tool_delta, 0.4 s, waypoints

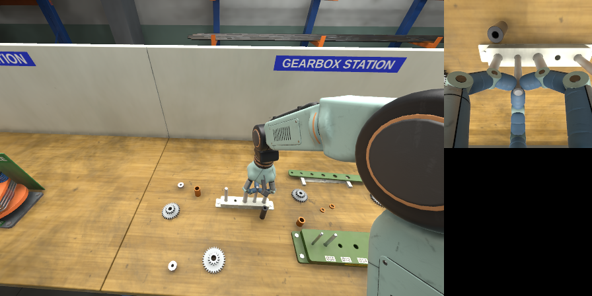R 129 543 375, 0 100 0, -84 0 55, 6, tips 0 -11 131, 10 5 131, -10 6 131. Base. Camera 645, 0 66 75, 100 0 0

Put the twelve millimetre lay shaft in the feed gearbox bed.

R501488419500500500494t500506496i492496493m508495493 B500500500
